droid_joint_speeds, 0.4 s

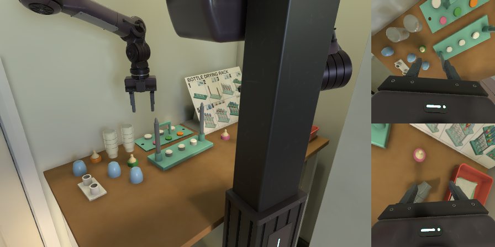R joints -33 -7 27 105 -21 -46 -42, 314 -354 107, 41 -8 -91, 52 -79 31, 81. L joints 76 31 -105 99 -69 -16 133, 412 109 229, 0 0 -100, -39 -92 0, 59. Torso joints 944. Base. Camera -421 395 556, 79 -45 -41, -50 -87 -1

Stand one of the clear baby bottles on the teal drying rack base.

[-0.11, -0.04, -0.04, 0.01, 0.09, 0.16, 0.29, 0.26, -0.01, 0.02, 0.04, -0.16, 0.00, 0.07, 0.05, 0.42, 0.002, 0.000, 0.000, 0.000]
